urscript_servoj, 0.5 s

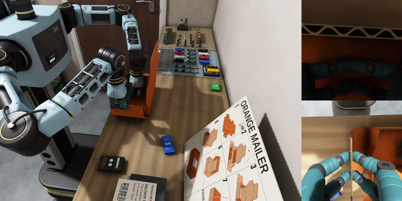R joints 70 48 -63 116 86 -100 -24, 422 -148 118, 0 13 -99, 3 99 13, 0, tips 19 -7 130, 19 6 131, -19 5 131, -19 -7 130. L joints 88 27 -106 99 88 -74 -17, 436 66 -9, -3 0 -100, -1 100 0, 0, tips 19 5 106, 19 -4 106, -19 -4 105, -19 5 105. Torso joints 645. Base. Camera 613 -686 634, -11 74 -66, 99 14 0
servoj([1.2152, 0.8404, -1.0929, 2.0171, 1.4985, -1.7395, -0.4272]) # right
rq_move(255) # right
set_thumb([0.019, -0.007, 0.130]) # right
set_index([0.019, 0.006, 0.131]) # right
set_middle([-0.019, 0.005, 0.131]) # right
set_ring([-0.019, -0.007, 0.130]) # right
servoj([1.5445, 0.4698, -1.8494, 1.7192, 1.5277, -1.2939, -0.3034]) # left
rq_move(255) # left
set_thumb([0.019, 0.005, 0.106]) # left
set_index([0.019, -0.004, 0.106]) # left
set_middle([-0.019, -0.004, 0.105]) # left
set_ring([-0.019, 0.005, 0.105]) # left
set_torso([0.645])
set_base([0.000, 0.000, 0.0000])

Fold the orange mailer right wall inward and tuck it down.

servoj([1.4906, 0.5460, -1.3483, 1.8538, 1.5227, -1.9105, -0.2490]) # right
set_thumb([0.019, 0.013, 0.119]) # right
set_index([0.019, -0.022, 0.111]) # right
set_middle([-0.019, -0.025, 0.110]) # right
set_ring([-0.019, 0.020, 0.112]) # right
servoj([1.5341, 0.4674, -1.8541, 1.7043, 1.5323, -1.2910, -0.3160]) # left
set_thumb([0.019, -0.006, 0.098]) # left
set_index([0.019, 0.013, 0.091]) # left
set_middle([-0.019, 0.013, 0.092]) # left
set_ring([-0.019, -0.012, 0.092]) # left
set_torso([0.640])
set_base([0.000, 0.000, -0.0001])
